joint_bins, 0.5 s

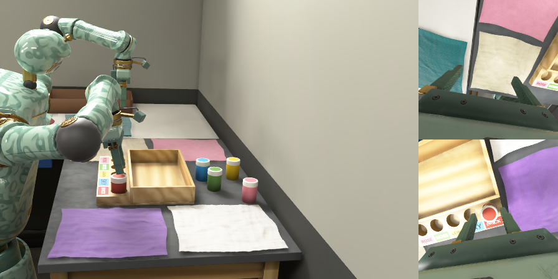R joints 134 53 -85 137 -116 117 -129, 439 -191 105, 22 -1 -98, -8 -100 -1, 52. L joints 17 135 19 116 164 -96 61, 456 324 170, 0 0 -100, 0 -100 0, 110. Torso joints 111. Base. Camera 417 -1481 585, 19 94 -29, 98 -18 6

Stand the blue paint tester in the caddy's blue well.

125 110 123 106 123 126 129 153 128 128 128 128 128 128 128 255 128 128 128 128
